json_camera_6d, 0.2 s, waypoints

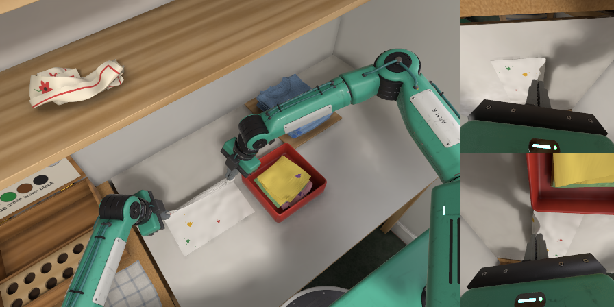R 1 67 987, -30 59 75, 66 69 -28, 2. L -191 178 926, 30 23 92, -41 -84 35, 2. Base. Camera 938, -7 -58 -81
{"right": {"position": [0.001, 0.067, 0.987], "rotation": [0.686, -0.413, 0.599, 0.663, 0.694, -0.281], "gripper": 0.002}, "left": {"position": [-0.191, 0.178, 0.926], "rotation": [-0.860, 0.486, 0.156, -0.412, -0.842, 0.348], "gripper": 0.002}, "base": [0.000, 0.000, 0.000]}

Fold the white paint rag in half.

{"right": {"position": [0.014, 0.090, 0.986], "rotation": [0.698, -0.496, 0.516, 0.673, 0.701, -0.236], "gripper": 0.000}, "left": {"position": [-0.177, 0.201, 0.925], "rotation": [-0.915, 0.377, 0.141, -0.328, -0.901, 0.284], "gripper": 0.000}, "base": [0.000, 0.000, 0.000]}
